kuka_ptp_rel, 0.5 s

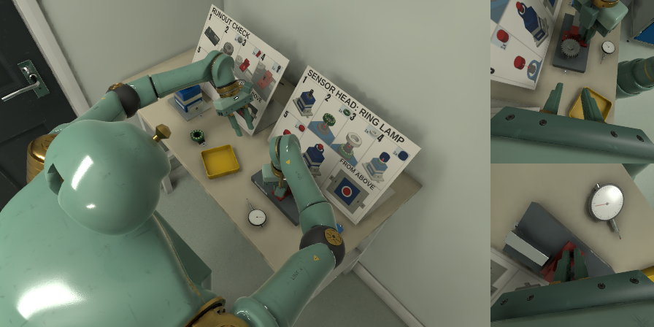R joints 73 2 -83 64 -146 104 160, 505 11 897, 0 -1 -100, -75 66 -1, 8. L joints 67 39 -56 71 -114 102 -103, 548 209 994, -6 -57 -82, -99 10 0, 35. Torso joints 374. Base. Camera 33 -311 1827, 41 41 -81, 71 -70 0

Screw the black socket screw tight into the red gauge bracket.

R: PTP_REL {A1 0.26, A2 -0.02, A3 -0.45, A4 -0.03, A5 0.21, A6 -0.20, A7 -1.44}
R: GRIP(23.4)
L: PTP_REL {A1 0.02, A2 -0.03, A3 -0.01, A4 0.02, A5 -0.03, A6 0.00, A7 0.05}
